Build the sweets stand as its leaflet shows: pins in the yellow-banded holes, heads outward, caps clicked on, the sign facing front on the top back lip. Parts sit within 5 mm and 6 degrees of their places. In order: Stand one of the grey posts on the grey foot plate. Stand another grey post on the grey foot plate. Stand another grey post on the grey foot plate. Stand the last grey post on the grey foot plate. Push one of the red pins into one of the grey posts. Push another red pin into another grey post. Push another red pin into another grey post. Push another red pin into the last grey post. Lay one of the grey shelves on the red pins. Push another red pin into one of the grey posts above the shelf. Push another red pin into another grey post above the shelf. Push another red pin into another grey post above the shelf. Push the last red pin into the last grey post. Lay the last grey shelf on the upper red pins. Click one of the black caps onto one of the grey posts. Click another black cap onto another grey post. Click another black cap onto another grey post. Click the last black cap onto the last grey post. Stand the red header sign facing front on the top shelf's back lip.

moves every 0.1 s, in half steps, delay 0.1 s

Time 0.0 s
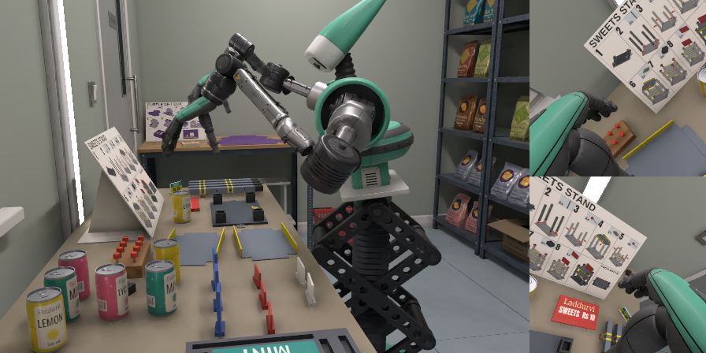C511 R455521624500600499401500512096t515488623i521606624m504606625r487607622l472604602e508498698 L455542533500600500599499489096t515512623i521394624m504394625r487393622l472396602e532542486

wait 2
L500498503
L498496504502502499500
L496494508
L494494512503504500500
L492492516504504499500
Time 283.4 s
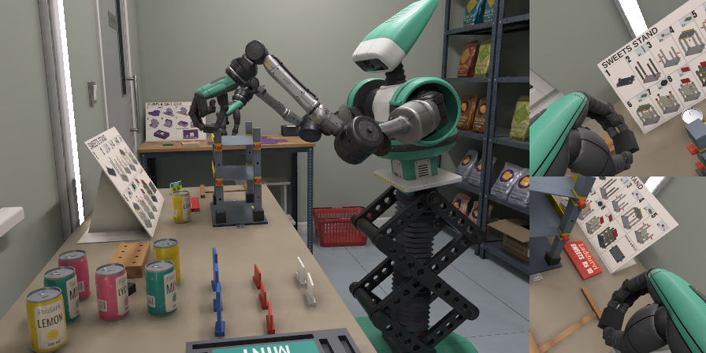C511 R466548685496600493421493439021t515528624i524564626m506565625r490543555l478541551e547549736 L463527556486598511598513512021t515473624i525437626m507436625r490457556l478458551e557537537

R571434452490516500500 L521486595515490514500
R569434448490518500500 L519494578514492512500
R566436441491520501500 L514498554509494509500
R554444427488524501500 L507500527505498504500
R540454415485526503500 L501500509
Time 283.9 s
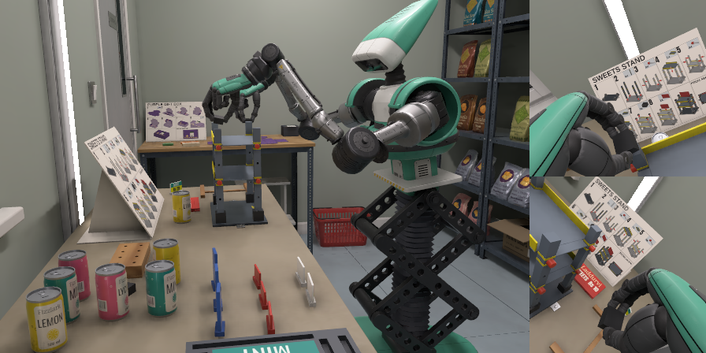C511 R484531671492599486412487454021t515528624i524564626m506565625r490543555l478541551e546546737 L467524576474595520595522521021t515473624i525437626m507436625r490457556l478458551e556544541

R525468404485528503500
R511478399484530502500 Lt504477493
R501486398482530503500
R495490407485528503500
R495494427488522504500t503521493i499488496m499490497
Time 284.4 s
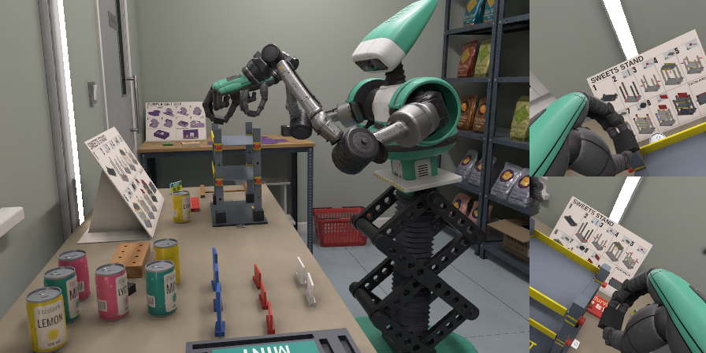C511 R487524645484595475404479481021t515528624i524564626m506565625r490543555l478541551e535544722 L467524577474594520595521521021t516473624i525437626m507436625r490457556l478458551e556544541

R498496450492516503500
R500498476 L501498502
R500498493498502501500
R500500500
hold
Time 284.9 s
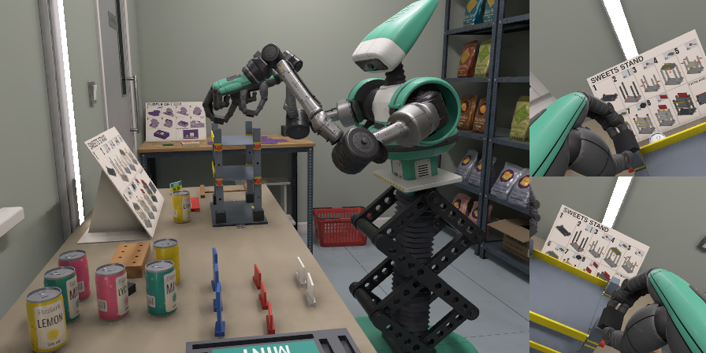C511 R487524636480594472403477492021t516528624i525564626m506565626r490543555l478541551e531542713 L467524577474594520595521521021t516473624i525437626m507436625r490457556l478458551e556544541

L502500499
R499506498503502500500 L501506492500502500500
R499512498506504501500 L502512486500506500500
R499510498506502501500 L502510489
Lt502477493m499509497
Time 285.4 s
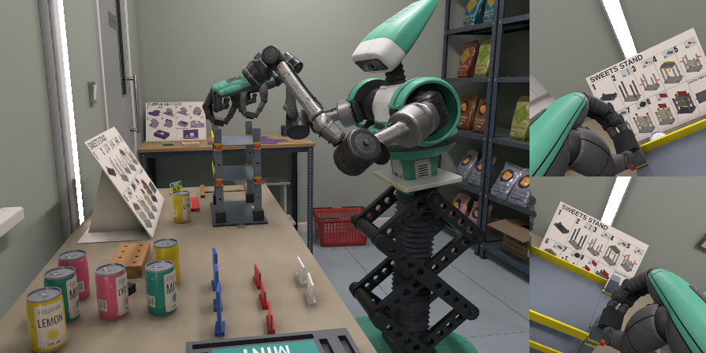C511 R486525636479594475403477493021t516528624i525564626m506565626r490543555l478541551e531543713 L468526575475595521596521518021t516473624i525437626m507436625r490457556l478458551e557545540

R500500500 L502500499
hold
hold
R502502499 L502500499
R502504499 L502504499501498502500
R500506500 L501506502
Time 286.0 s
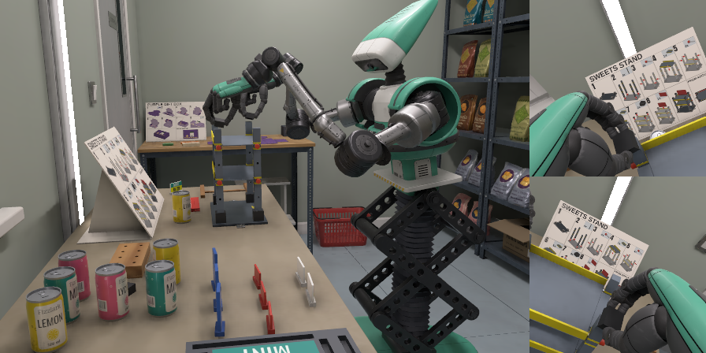C511 R486526636479595475403477492021t516528624i525564626m506565626r490543555l478541551e531543713 L468526575475594521596521518021t515473624i525437626m506436625r490457556l478458551e557546540

R500506500 L501508502
R500506500502500499500 L500506500
R500506500 L499506498
R499502498 L498502501
R498500497 L497500502
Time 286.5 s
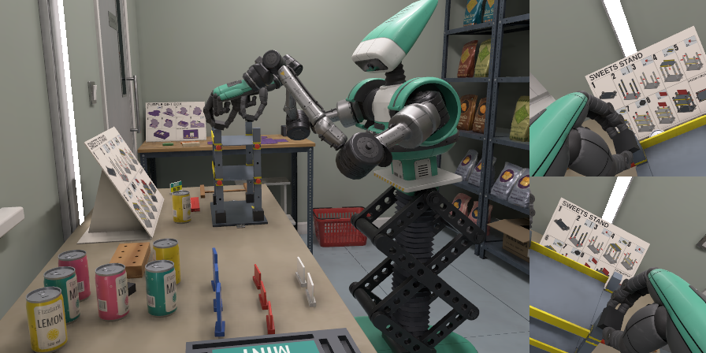C511 R486528635480595476403477492021t516528624i525564626m506565626r490543555l478541551e531543713 L468528575474594521596522519021t515473624i525437626m506436625r490457556l478458551e558547539

R497500495 L495498503
R497500495 L495500503
R497500495503500500500 L496502505498500497500
R498500494506500498500 L496502505497500495500
R497502495507500495500 L495502503495500493500
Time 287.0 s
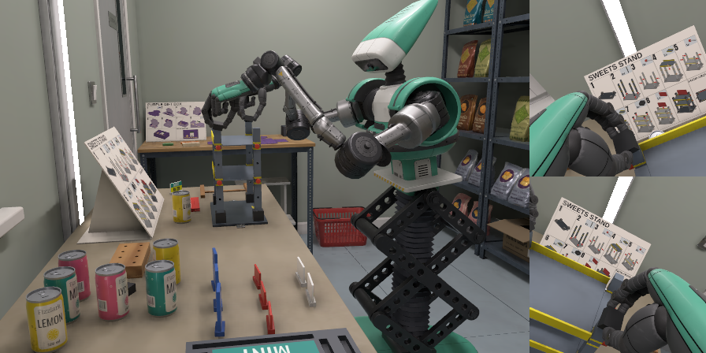C511 R485528634480595477403477492021t516528624i525564626m506565626r490543555l478541551e531543712 L467528575475595521596521519021t515473624i525437626m506436625r490457556l478458551e557546540

R498504497507500495500 L495504503495500493500
R499506498507500495500 L497504502495500493500
R499504498507500495500 L498504501495500493500
R498502497508500494500 L498504501494500492500
R498502497510500493500 L498504504492500489500
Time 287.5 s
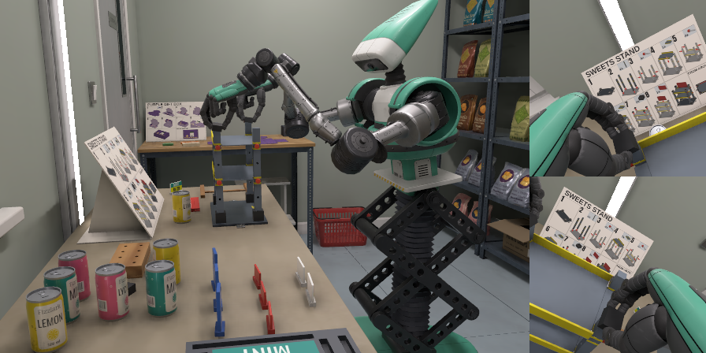C511 R485529634484597482402482491021t516528624i525564626m506565626r490543555l478541551e529541709 L466529576480597517597516518021t515473624i525437626m506436625r490457556l478458551e555544542

R498504497513502491500e492478489 L497504502491500487500
R499504498513500491500e493470493 L497504502491500487500
R499504498513500491500 L498504501491500487500
R499502498513500491500e493470493 L501502502491500487500
R500502497513500491500 L501504502490500490500
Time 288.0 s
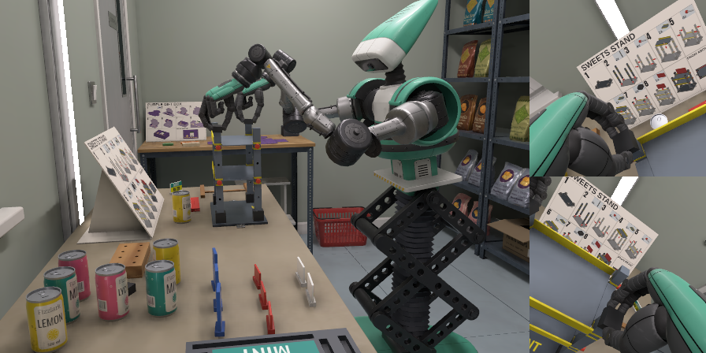C511 R485530634491599493401491490021t516528624i525564626m506565626r490543555l478541551e528535706 L466530576492599509598507517021t515473624i525437626m506436625r490457556l478458551e552539545

R500502500510500493500e496474498 L500502500491500491500
R500502500505500497500
hold
L500500500500500500500
hold
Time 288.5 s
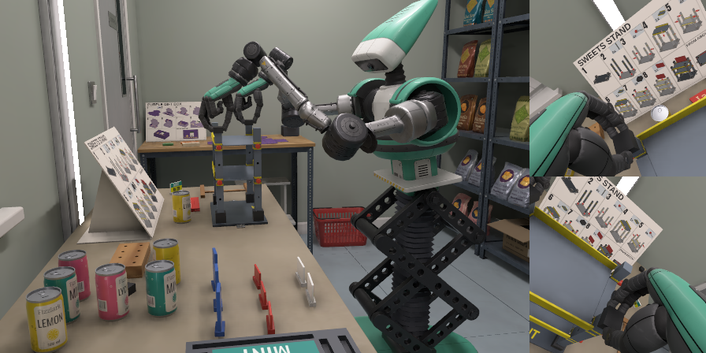C511 R485531634497600500401497489021t516528624i525564626m506565626r490543555l478541551e527530705 L466531576498600503599501517021t515473624i525437626m506436625r490457556l478458551e550536547

L500500500
Rt503523493i497487496m500490496 Lt502476492i497513496m500510496
R500504500t505536485i496480492m499483492r500500501l500500501 L500504500t504463483i496520492m499517492
R499510498t506546476i495474489m499478489e501494509 L497510500t506453475i496526489m499522489
R497516500502500499500t507546475i496474488m499478488e502492513 L497516500m499523489
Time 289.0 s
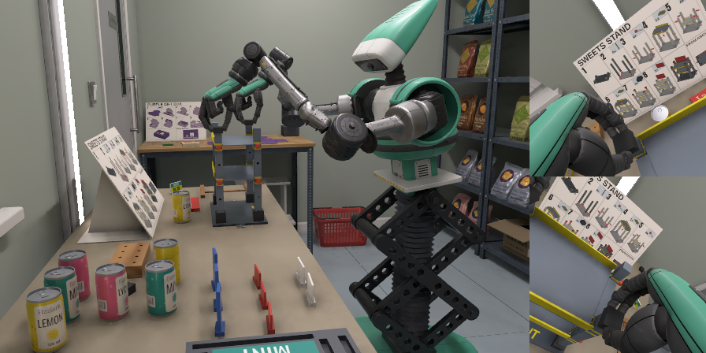C511 R485531634497600500401497489021t516528624i524564626m506564625r490543556l478541551e527530705 L466531576498600503599501517021t515472624i524437626m506436625r490457556l478458551e550536547

R496520501t507547475m499477489e503494510 L496520498500500497500t507454475m498523489
R493526497i496473488r500500499l500500499e503498510 L493526497t508453474
R490530497t507546475i501471487m502478489e503498510 L492532499t508453474
R492530499i501473489m500477488e501502509 L492532499m501523488
R492530499502500496500
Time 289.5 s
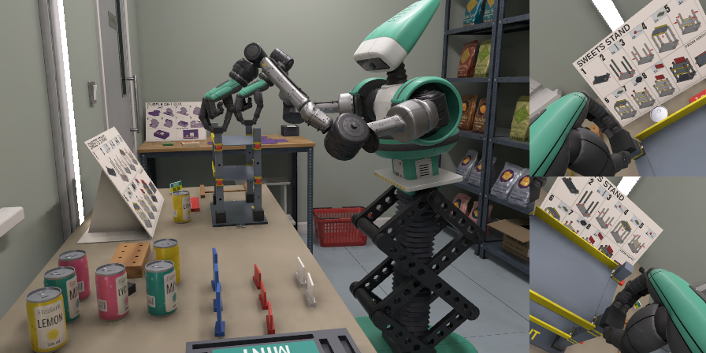C511 R485531633496600500401496489020t516529624i520564625m507564625r490543556l478542551e527527708 L466531576497600504599502516020t513472624i516437625m503437625r490457556l478458551e550536547

R493522497 L492524496
R495512496i489476490e501492504 L495514496
R498504497e501482509 L498502497
R500494497e501478504 L499494498
R503492500i498474488e501486504 L500492500499500498500
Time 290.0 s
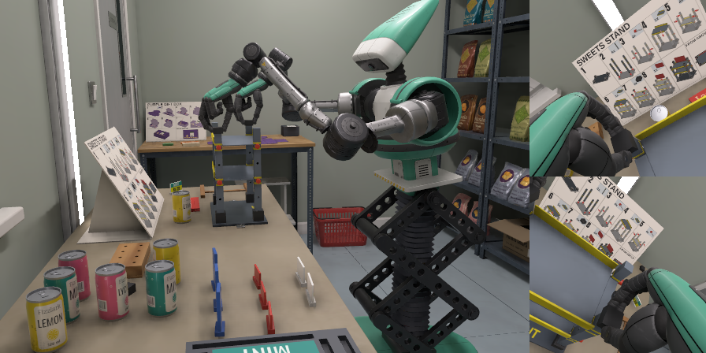C511 R485531633497600500401497490020t517528624i522563625m510563625r490543556l478541551e527525709 L466531576498600504599501517020t514472624i518437625m508437625r490457556l478458551e550536547

hold
hold
hold
hold
hold
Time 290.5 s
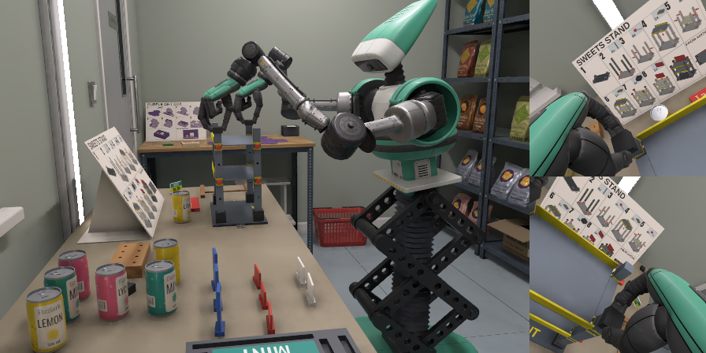C511 R485531633498600501401498489020t516528624i519563625m509563625r490543556l478541551e527523709 L466531576499600503599500517020t514472624i518437625m508437625r490457556l478458551e549535547

Rt504547474i500473488 L503496500
R503498500t501526491i501485495m497488495 L503498500t503474491i502514495m498512495
R503504500t501500500i499500500m499500500 L503504500t501500500i500500499m500501500
R502506499t501499500i496501500m499500500 L503506500t500501500i499499500m500499500
R500504500t501499500i499502500m501501500 Lt500501500i498499500m501499500
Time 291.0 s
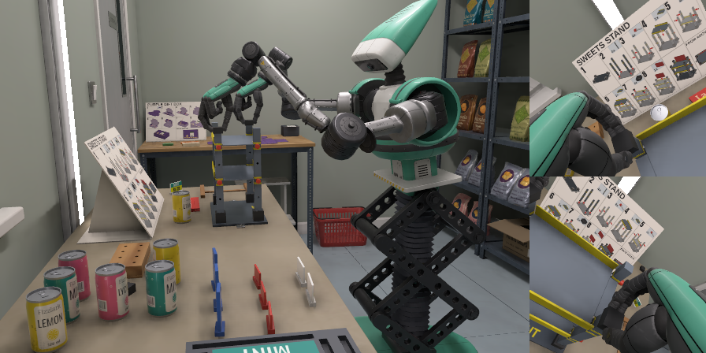C511 R485531633497600500401497489022t515526625i522564626m508564625r490543556l478541551e527523709 L466531576499600503599500517022t515474624i520436625m508436625r490457556l478458551e550536547

Rt501499500i499502500m501502500 L500504500t500501499i499498500m501498499
Rt500499500i499503500m501502500 Li499497500m501498500
Rt500493500i499508500m500507500r500499504l501499503 Lt500507500i500492500m500493500r500501502l500501501
Rt499495500i501506500m499506500 Lt500505500i502494500m499494500r500502506l500502505
R503492500t499498500r500498507l501498506e501488502 L503492500t501502501r500501505l500501504
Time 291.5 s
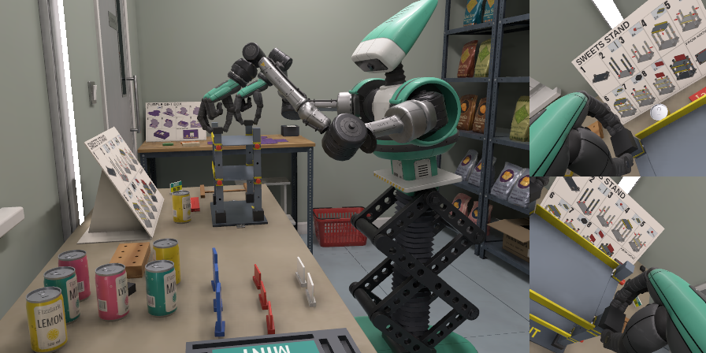C511 R485531633497600500401498489030t516523625i520568626m508568625r490543557l478541551e527524709 L466532576499600503599500517030t514477624i519432625m508431625r490457557l478459551e550536547

R503478500i502501500m499501500e502470503 L501478502t501499500l500501502
R500468500i502500500r500501503l500500503e502464503 L500468500i503499500r500500502l500500502
R500470500t500501500m499500500r500500502l500500502 L500470500t500499500r500500502
R500480500r500500502 L502480499r500500502
L500488500r500500502l501500502
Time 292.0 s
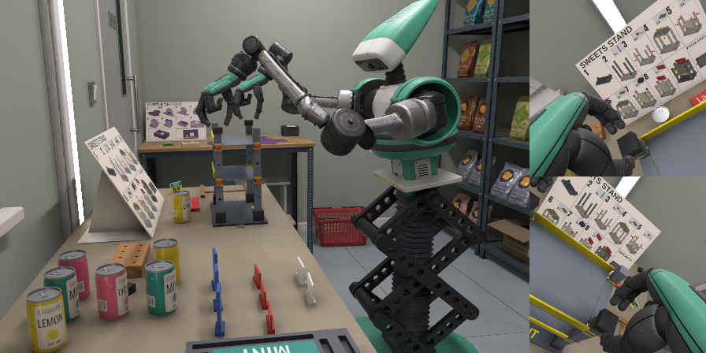C511 R485526634497600500401497489036t515521625i523572626m507572625r490541564l478539558e528518710 L466527576499600503599500517036t515479624i523428625m507428625r490459563l478460557e549532548

Rr500499501l501500501
Rr500499501
Lr500501501l500500501
R496488508t500501500 L501490502
R483472522 L501476502r500501501l500501501
R466478542497498502500 L501466502
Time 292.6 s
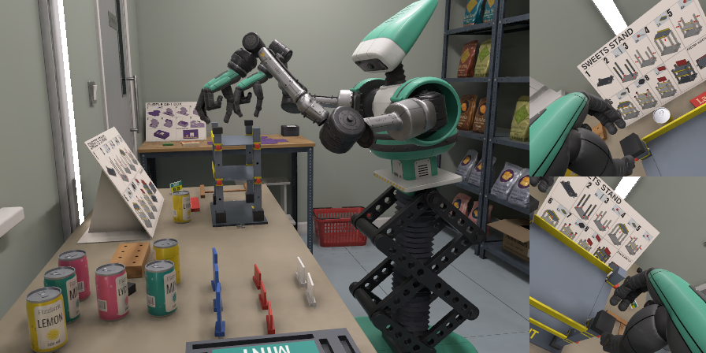C511 R484524634497600500401497489036t515521625i523572626m506572625r490540566l479539559e528517710 L466525576499600503599500517036t515479624i524428625m507428625r490459565l478460559e548531549

R448510562494496502500 L501466502
R436538575494496502500 L500478500
R431548579495496503500 L500490500
R433550578495496503500 L500498500
R436554575495498503500e528530553
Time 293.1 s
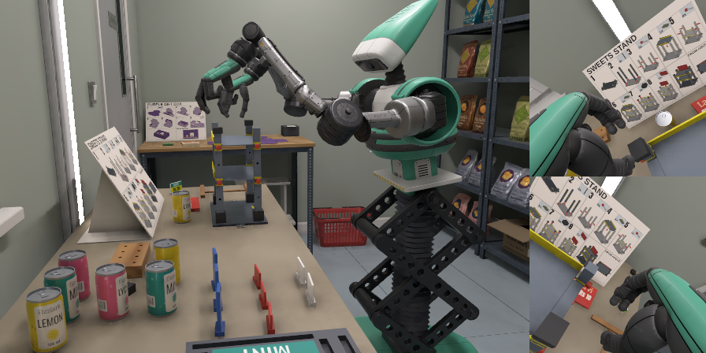C511 R471528650496600497401495486035t515522625i523572626m506572625r490540566l479539559e531522721 L466519576499600503599500517036t515479624i524428625m507428625r490460566l478461560e547527550

R439558573493498505500e528526549
R441562572493496505500 Le503494493
R443570568495496503500
R443572565495498503500
R446576563495498503500
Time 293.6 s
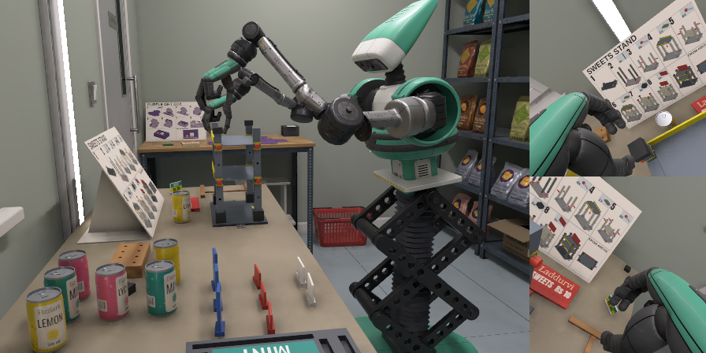C511 R454544669493599491402492483035t515522625i523572626m506572625r490540566l479539559e538530732 L466518576499600503599500517036t515479624i524428625m507428625r490460566l478461560e547526549

R446576563495498503500
R448574562495496503500
R449572559
R457560550497498502500
R470546536497498502500
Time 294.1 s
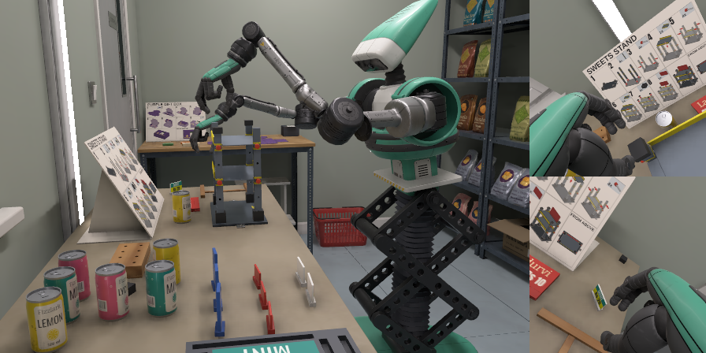C511 R440564685492599488402489481035t515522625i523572626m506572625r490540566l479539559e541537735 L466518576499600503599500517036t515479624i524428625m507428625r490460566l478461560e547526549

R482526523
hold
R498500501
hold
hold
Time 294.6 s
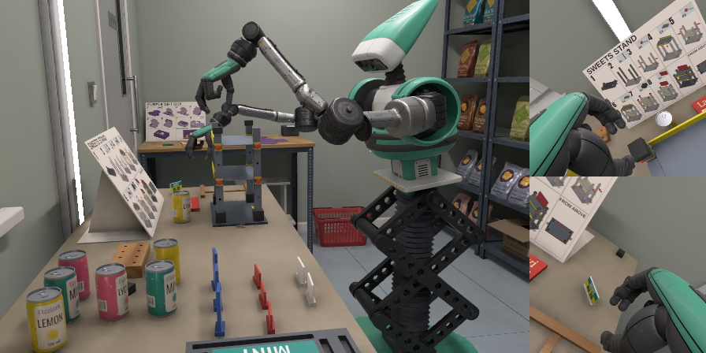C511 R436570691491599486403488480035t515522625i523572626m506572625r490540566l479539559e541539734 L466518576499600503599500517036t515479624i524428625m507428625r490460566l478461560e547526549

B501500500
B504500500
B508501500
B512501500
B517502500
B521502500
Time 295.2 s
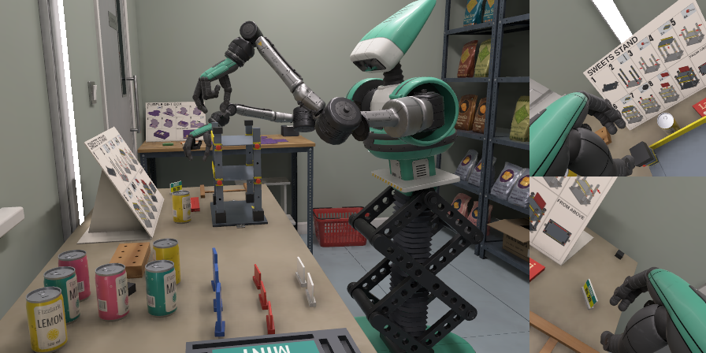C511 R433570690491599486403488480035t515522625i523572626m506572625r490540566l479539559e538539733 L463518576499600503599501517036t515479624i524428625m507428625r490460566l478461560e545526549

B525502500
B528502500
B531503500
B533504500
B535504500
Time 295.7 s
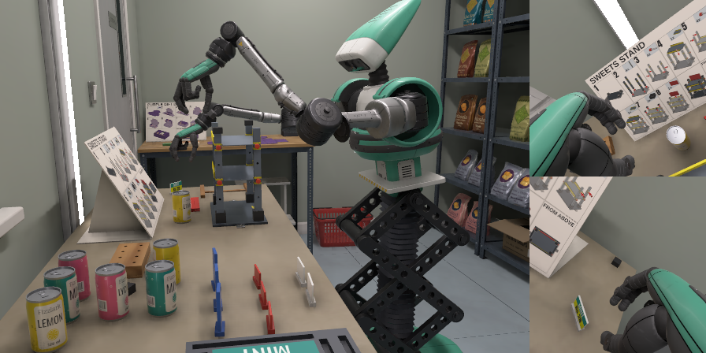C511 R420570687491599486403488480035t515522625i523572626m506572625r490540566l479539559e525539730 L450518573499600503599500517036t515479624i524428625m507428625r490460566l478461560e531526546

B537503500
B538503500
B538504500
R500500500 B539504500
B539503500
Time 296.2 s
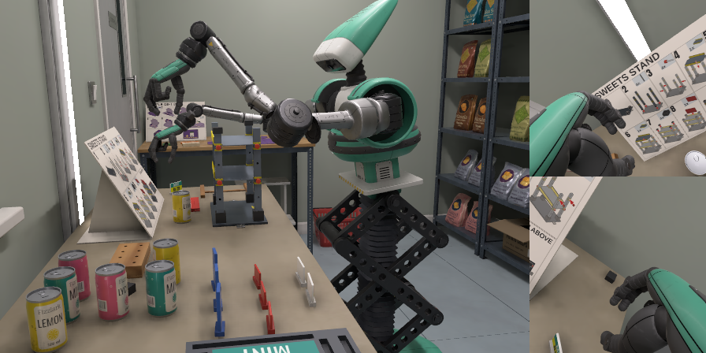C511 R401571682491599486403488480035t515522625i523572626m506572625r490540566l479539559e506539725 L431519568499600503599500517036t515479624i524428625m507428625r490460566l478461560e513526541

B538503500
B536504500
B534504500
B532503500
B529502500
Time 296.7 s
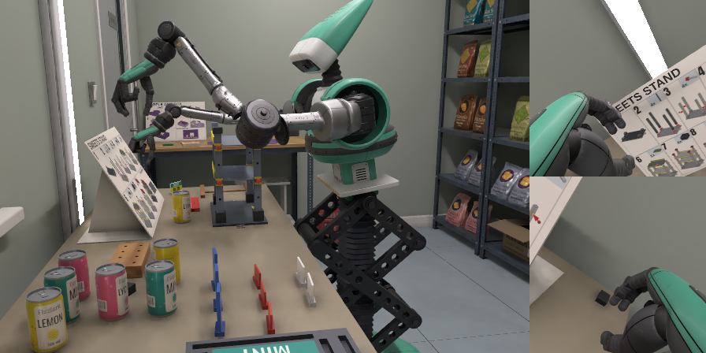C511 R382571678491599486403488480035t515522625i523572626m506572625r490540566l479539559e487539721 L412519563499600503599500517036t515479624i524428625m507428625r490460566l478461560e494526536

B526502500
B523502499
B520502499
B515502500
B511501501
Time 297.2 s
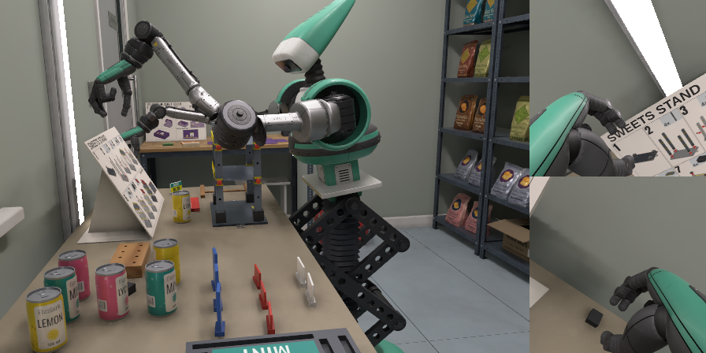C511 R369571675491599486403488480035t515522625i523572626m506572625r490540566l479539559e474539718 L399519561499600503599500517036t515479624i524428625m507428625r490460566l478461560e480526534

B506501500
hold
hold
hold
hold
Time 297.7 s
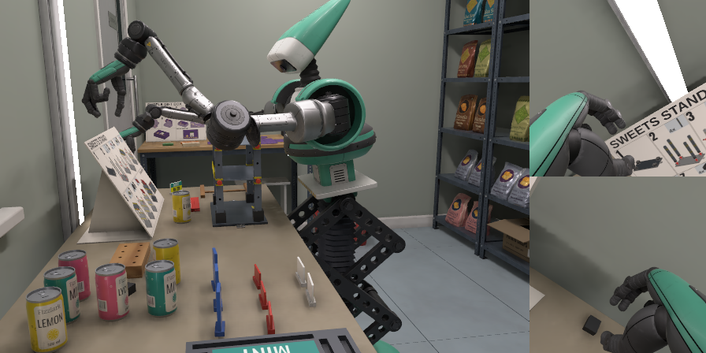C511 R366570674491599486403488480035t515522625i523572626m506572625r490540566l479539559e471539717 L396519560499600503599500517036t515479624i524428625m507428625r490460566l478461560e477526533

hold
hold
hold
hold
L511512470500504500500t500501500i500499500m500499500
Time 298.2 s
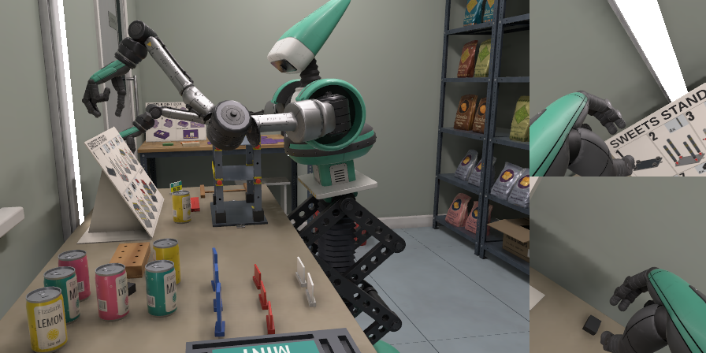C511 R366570674491599486403488480035t515522625i523572626m506572625r490540566l479539559e471539717 L396519560499600503599500517036t515479624i524428625m507428625r490460566l478461560e477526533

L519526440500510500500
L527536417500514500500
L530538407498514501500
L532540404498514501500
L532540404499516498500
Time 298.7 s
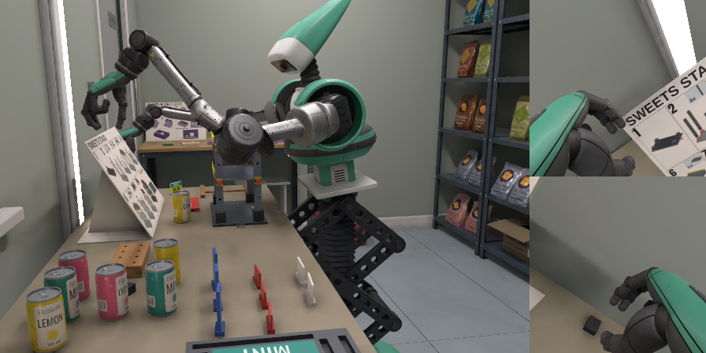C511 R366570674491599486403488480035t515522625i523572626m506572625r490540566l479539559e471539717 L402526542499600502600501507038t515480624i524427625m507427625r490460566l478461560e484533522

L531540406499516498500
L531542406500514500500
L531546406498514501500
L531550409497514500500
L531554412497514500500
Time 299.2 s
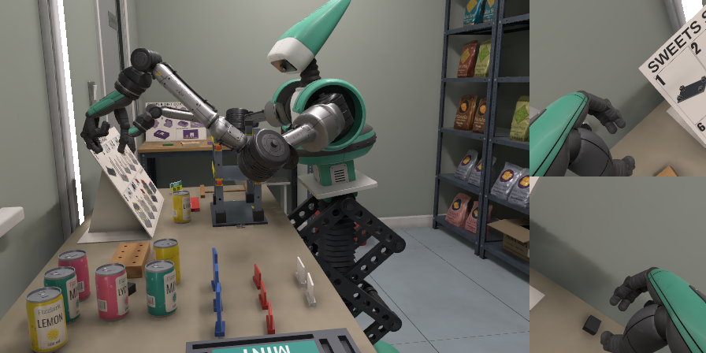C511 R366570674491599486403488480035t515522625i523572626m506572625r490540566l479539559e471539717 L410538517499600502600501493038t515480624i524427625m507427625r490460566l478461560e498541510

L530556415500514500500
L531560416500514500500
L531564419499514498500
L531564419497512500500e545508480
L531564419498512501500
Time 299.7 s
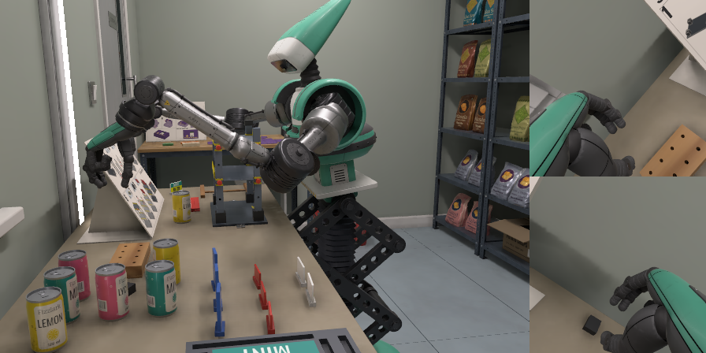C511 R366570674491599486403488480035t515522625i523572626m506572625r490540566l479539559e471539717 L418554495500600501598500480038t515480624i524427625m507427625r490460566l478461560e511546503

L531564419500512500500
L530566422499514498500
L528562426497512500500
L527558431498512501500
L522546445498508501500
